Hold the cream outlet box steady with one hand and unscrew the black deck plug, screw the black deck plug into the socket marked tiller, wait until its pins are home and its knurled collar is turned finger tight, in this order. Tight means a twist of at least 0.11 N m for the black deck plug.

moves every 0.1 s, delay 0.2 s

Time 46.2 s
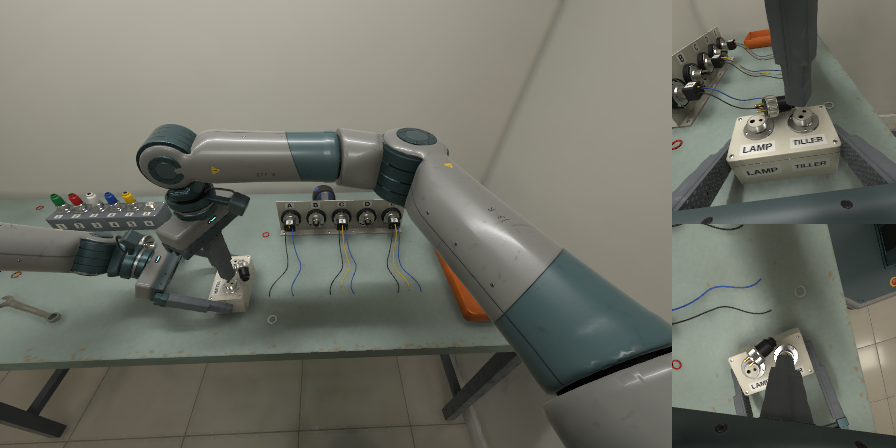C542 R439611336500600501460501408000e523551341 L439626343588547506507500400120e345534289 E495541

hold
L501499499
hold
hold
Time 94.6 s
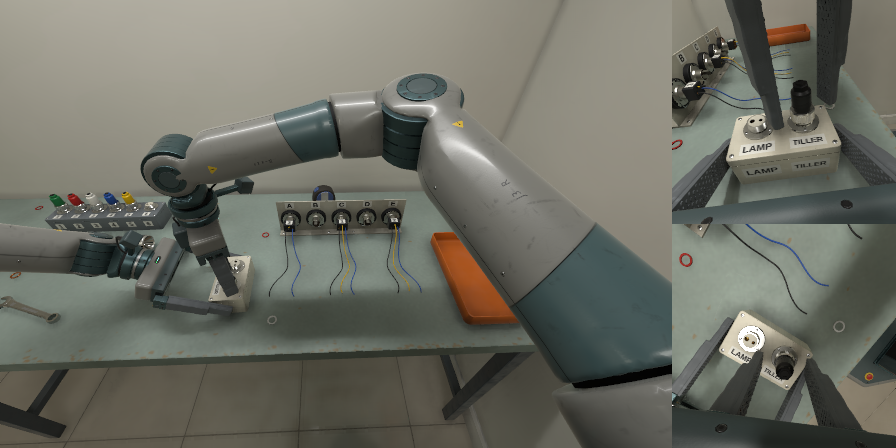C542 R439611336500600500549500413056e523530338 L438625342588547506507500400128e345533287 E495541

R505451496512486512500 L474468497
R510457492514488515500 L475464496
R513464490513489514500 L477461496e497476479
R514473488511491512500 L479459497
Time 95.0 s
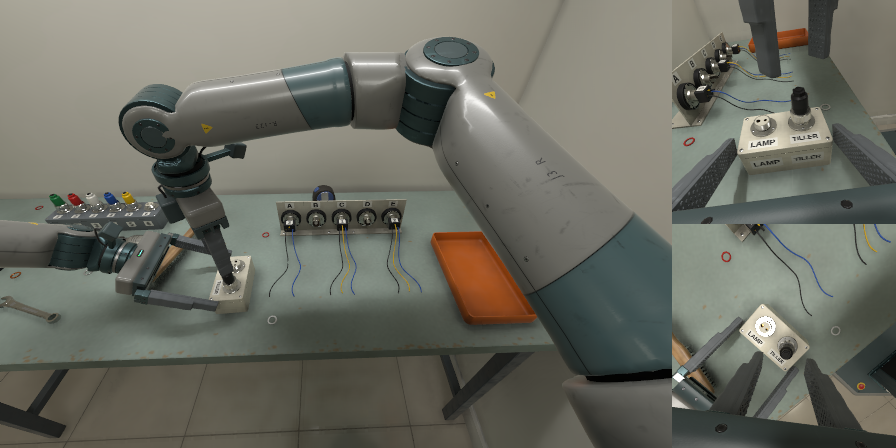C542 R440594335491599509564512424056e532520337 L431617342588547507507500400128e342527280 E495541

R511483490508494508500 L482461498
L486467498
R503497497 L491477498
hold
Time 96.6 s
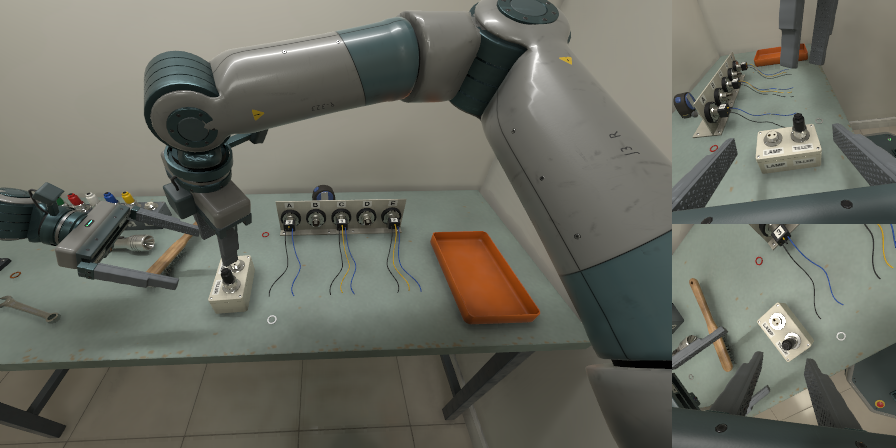C542 R444585332477595520568531433056e542514336 L421600341588547506507500400128e341518271 E495541

hold
hold
hold
hold
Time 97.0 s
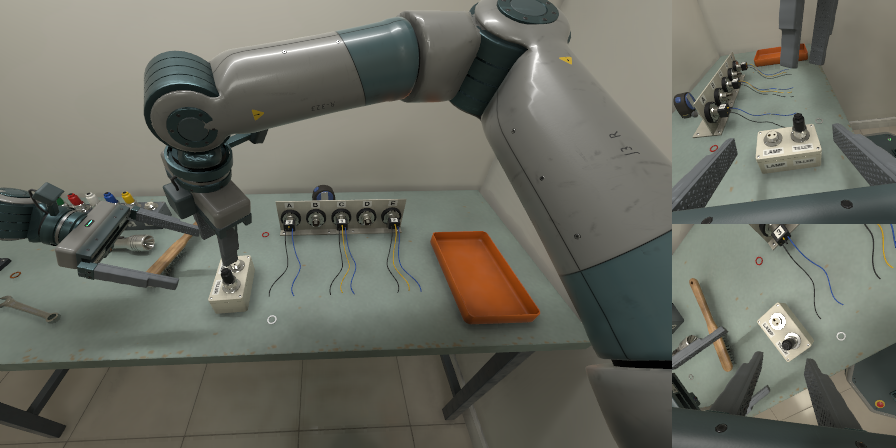C542 R444585332477595520568531433056e542514336 L421600341588547506507500400128e341518271 E495541

hold
hold
hold
hold
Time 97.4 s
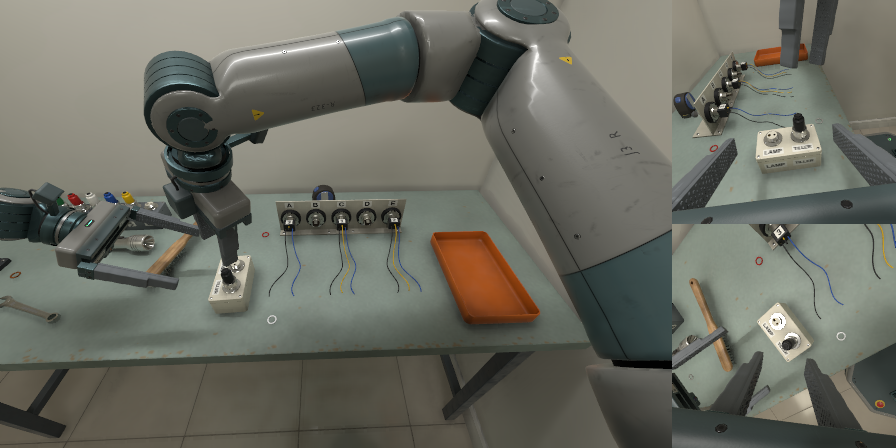C542 R444585332477595520568531433056e542514336 L421600341588547506507500400128e341518271 E495541

done
